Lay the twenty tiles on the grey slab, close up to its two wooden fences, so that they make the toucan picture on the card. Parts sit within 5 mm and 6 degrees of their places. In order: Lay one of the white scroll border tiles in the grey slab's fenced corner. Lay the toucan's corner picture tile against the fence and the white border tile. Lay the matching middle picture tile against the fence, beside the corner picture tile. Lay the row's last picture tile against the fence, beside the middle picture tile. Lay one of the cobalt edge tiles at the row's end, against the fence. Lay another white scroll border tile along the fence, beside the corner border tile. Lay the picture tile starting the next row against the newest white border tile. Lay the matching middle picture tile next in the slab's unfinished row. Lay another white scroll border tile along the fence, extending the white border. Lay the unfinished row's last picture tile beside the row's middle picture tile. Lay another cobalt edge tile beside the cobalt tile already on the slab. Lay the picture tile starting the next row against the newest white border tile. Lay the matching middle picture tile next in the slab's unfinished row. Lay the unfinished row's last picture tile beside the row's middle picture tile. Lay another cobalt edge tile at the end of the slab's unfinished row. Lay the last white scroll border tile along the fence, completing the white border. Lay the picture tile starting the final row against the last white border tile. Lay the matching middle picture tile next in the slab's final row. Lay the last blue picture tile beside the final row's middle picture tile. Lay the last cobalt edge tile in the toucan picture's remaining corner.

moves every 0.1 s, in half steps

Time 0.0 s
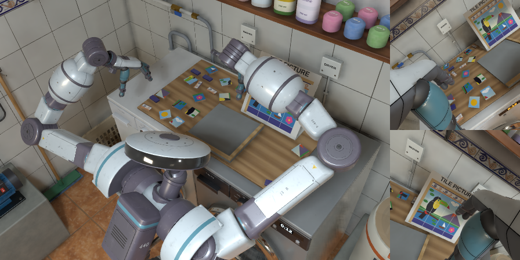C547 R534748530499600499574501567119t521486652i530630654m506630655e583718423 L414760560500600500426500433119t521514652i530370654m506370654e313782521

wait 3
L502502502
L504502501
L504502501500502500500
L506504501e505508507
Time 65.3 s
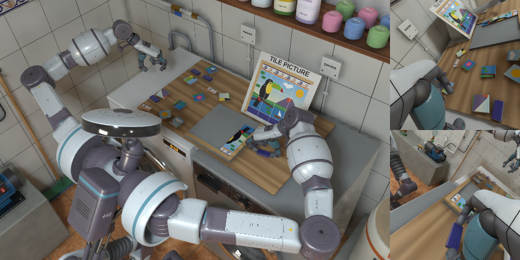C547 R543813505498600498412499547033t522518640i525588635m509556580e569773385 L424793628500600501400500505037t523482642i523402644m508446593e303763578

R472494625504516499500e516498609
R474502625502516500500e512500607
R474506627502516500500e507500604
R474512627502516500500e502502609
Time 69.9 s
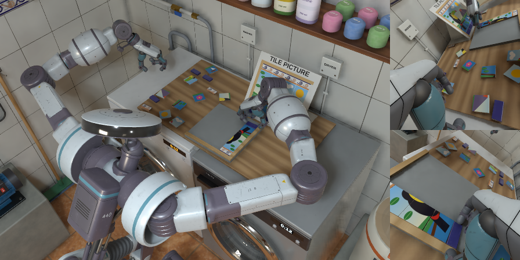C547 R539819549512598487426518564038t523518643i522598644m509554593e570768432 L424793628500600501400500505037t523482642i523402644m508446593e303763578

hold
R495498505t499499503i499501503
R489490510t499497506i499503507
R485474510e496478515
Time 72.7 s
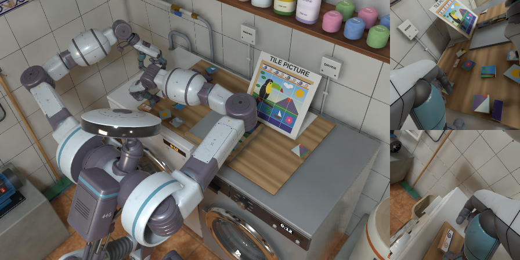C547 R412816593512598516419500558043t522515649i522601650m509554593e522757506 L424793628500600501400500505037t523482642i523402644m508446593e303763578

R493504505502500502500e496500503
Re500502500
hold
hold
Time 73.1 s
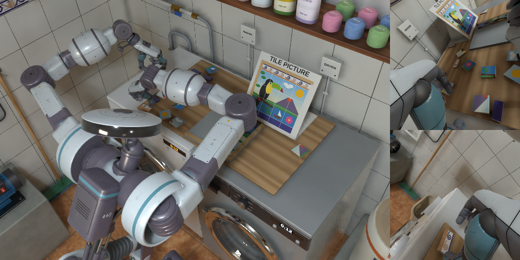C547 R412816593511598517419499559043t522515649i522601650m509554593e521757507 L424793628500600501400500505037t523482642i523402644m508446593e303763578

R504516501
R508532503500498500500
R509540505
R505534505
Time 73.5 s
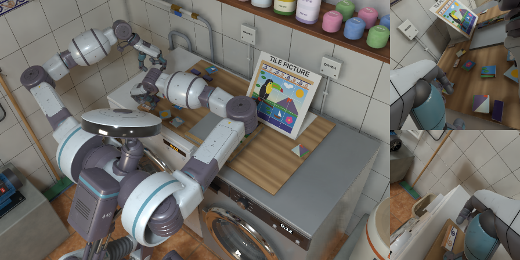C547 R413822594511598517418499558043t522515649i522601650m509554593e522761507 L424793628500600501400500505037t523482642i523402644m508446593e303763578

R500526502
R498520500e500502500
R500512500
hold
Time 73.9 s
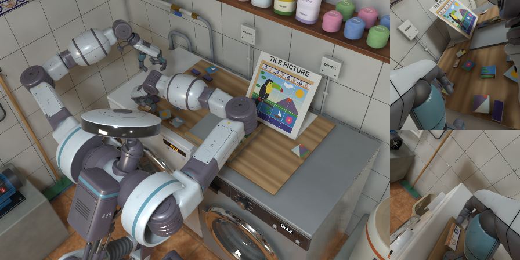C547 R413825594511598517418500558043t521515648i522601650m509554593e522762507 L424793628500600501400500505037t523482642i523402644m508446593e303763578

Rt500501500
hold
hold
R502518502t502503494i501496494e504538499
R503532504t502505491i501495492e506564499
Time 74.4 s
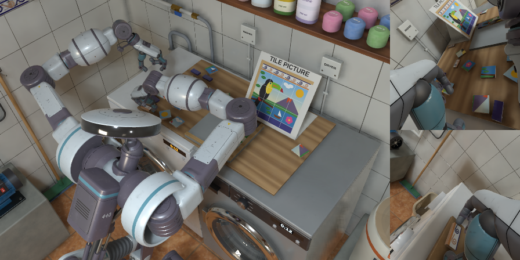C547 R413825593512598516418500558041t521516645i522598646m509554593e522763507 L424793628500600501400500505037t523482642i523402644m508446593e303762578

R503538506t502505491i501496492e504562499
R499538506t503507491i502496492
R499538504t503506493i502494494
R500536502t502505496i501493497
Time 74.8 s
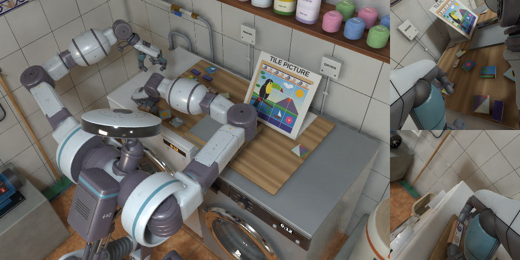C547 R413829595510598517419498558031t523524633i524596635m509554593e522771507 L424793628500600501400500505037t523482642i523402644m508446593e303763578

Rt501500501i501496500
R501528496t501504503i501491500m500500498
Rt501510501i502485498m500499496
Rt502515499i503480495
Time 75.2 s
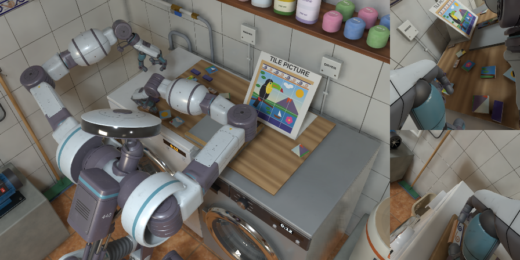C547 R413829594510598517419498558029t522525633i524595635m509554590e523771507 L424793628500600501400500505037t523482642i523402644m508446593e303763578

Rm500500496
R502518502t503512498i503483496m500500496
R502502502t503510499i502486497m500500496
R502486500t503509500i502487498m500500496
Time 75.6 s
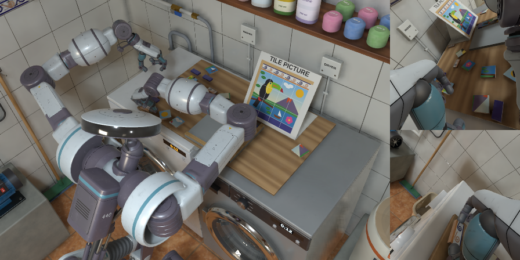C547 R413829594511598516418499558029t523525634i525594634m509554586e522771507 L424793628500600501400500505037t523482642i523402644m508446593e303763578

R502474498t502508499i502488498m500500496
R499464494i501490498m500500496
R495460493t500508498m500500497e500474500
R502460488500510500500i501491498m500501498e505466495
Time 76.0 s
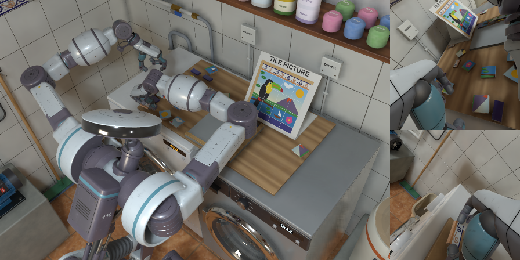C547 R413821593511598517419499558030t524523635i524593635m509554580e523768507 L424793628500600501400500505037t523482642i523402644m508446593e303763578

R517468479500526500500m500501498e516460486
R538476466500546500500t500508498i501492498m500502498
R550480456500562500500m500501499
R558482451500570500500
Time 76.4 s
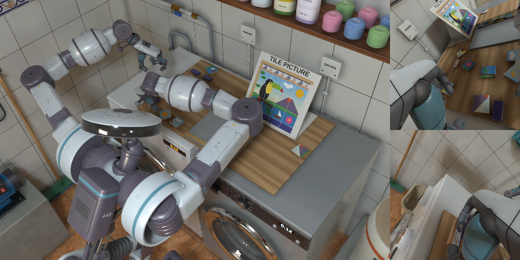C547 R421817586515598512442499582031t523523635i524593635m509556578e527760503 L424793628500600501400500505037t523482642i523402644m508446593e303762578

R558484451500572498500
R558486451500574498500e506462489
R558488451500574498500e503460492
R560490451500574498500e495464497
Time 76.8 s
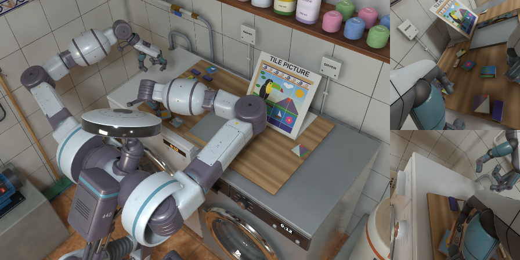C547 R432814576519598503489499599031t523523635i524593635m509556578e530754500 L424793628500600501400500505037t523482642i523402644m508446593e303763578

R560492451498574498500e494468499
R560494451498574498500
R560494453497572496500e490474503 Le500498500
R560500451495572497500e484442498
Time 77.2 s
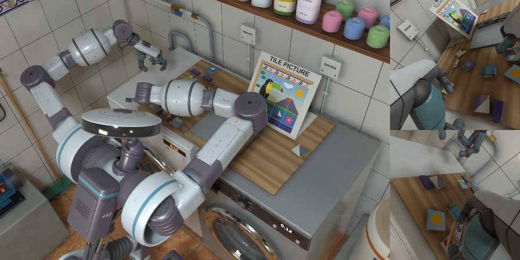C547 R444813566518598494538499592031t523523635i524593635m509556578e530750499 L424793628500600501400500505037t523482642i523402644m508446593e303762578

R562500453495574497500e476396489
R562498453495574497500e469382484
R562500451497574496500e478414485
R564502452498574498500e482434484
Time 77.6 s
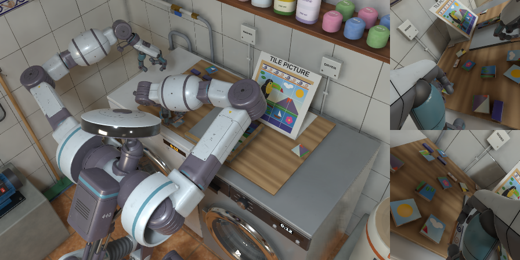C547 R456813555513598485578499562031t523523635i524593635m509556578e526732496 L424793628500600501400500505037t523482642i523402644m508446593e303763578

R566504454496574499500e494458485
R566506454496574499500e495454480
R564510450496574499500e501460478
R565508450496574499500e510472474
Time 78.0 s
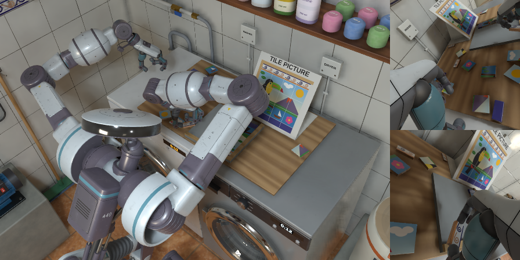C547 R469814546504598480599500516031t523523635i524593635m509556578e526723491 L424793628500600501400500505037t523482642i523402644m508446593e303763578

R565510450496574501500e528498472
R568512452496572501500e536506469
R568516452496572501500e521480465
R564516452496570499500e523476460
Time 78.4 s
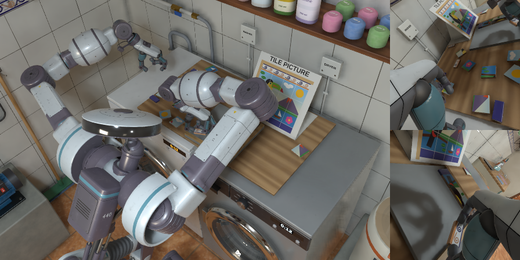C547 R482817536493598481594500466031t523523635i524593635m509556578e532721484 L424793628500600501400500505037t523482642i523402644m508446593e303763578

R558514455498566498500e528488459
R547512463498554500500t499507498
R536506472498540500500e522496471
R522502483498524500500e507486481
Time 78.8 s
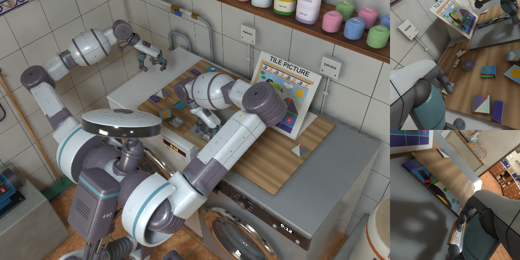C547 R490818529487598484577499437031t522523635i524593635m509556578e538720477 L424793628500600501400500505037t523482642i523402644m508446593e303763578

R509500493498510500500e497484492
hold
R498500502498500500500
hold
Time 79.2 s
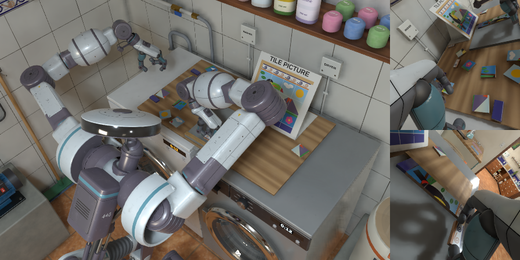C547 R490818528487598483576499435031t522523635i524593635m509556578e537718476 L424793628500600501400500505037t523482642i523402644m508446593e303763578

R502502500
R506510497500504500500
R510520497500508500500
R510524497500508500500
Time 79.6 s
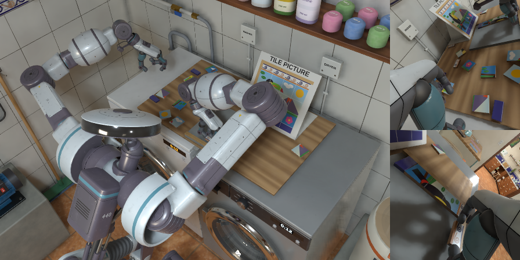C547 R491820528487598483574499433031t522523635i524593635m509556578e538719476 L424793628500600501400500505037t523482642i523402644m508446593e303763578

R504522497
R497516496e498500502
R493510493e494490501
R493506493e492488501
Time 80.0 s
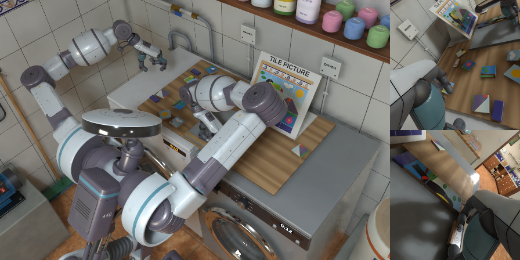C547 R491824527486598484573499432031t522523635i524593635m509556578e538720477 L424793628500600501400500505037t523482642i523402644m508446593e303763578

R495506495e494494503
Re498496500
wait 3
Rt501504499i501496499
R500500500t499500500i500499500
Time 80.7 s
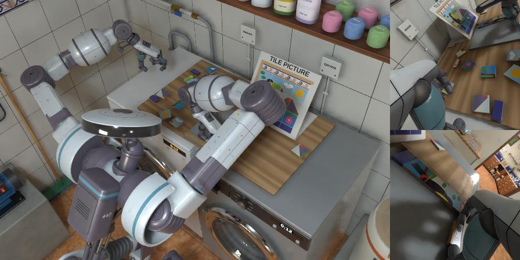C547 R491824527487598483573498432031t522523634i524593635m509556578e537718477 L424793628500600501400500505037t523482642i523402644m508446593e303763578

R500494500t500499501i500500501
R502488500t498499502i499500502
R502486502t497499503i499501503
R502488502t499499502i499501503
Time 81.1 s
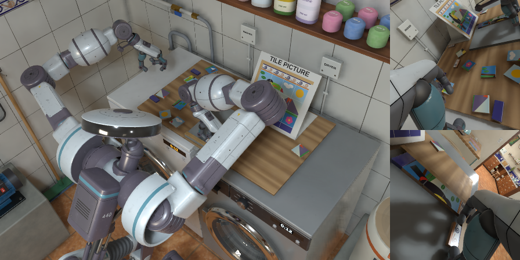C547 R491822527486598484573499432033t520522637i524595638m509556578e537718476 L424793628500600501400500505037t523482642i523402644m508446593e303763578

R501490504493500493500t499497506i499503506m500499505
R501492506486500484500t502497505m500500507
R503492504481500479500t500498503m500500507e450484546
R506494497483500480500m500500507e453482537
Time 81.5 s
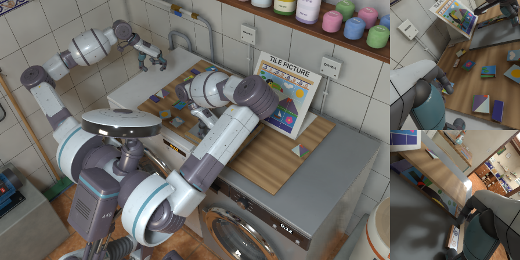C547 R492820527496597474572485432037t521519642i523597643m509555586e531716482 L424793628500600501400500505037t523482642i523402644m508446593e303763578

R516496484488500488500t501500500m500499506
R525498474m500499505
R525500474t502500500
R517500479
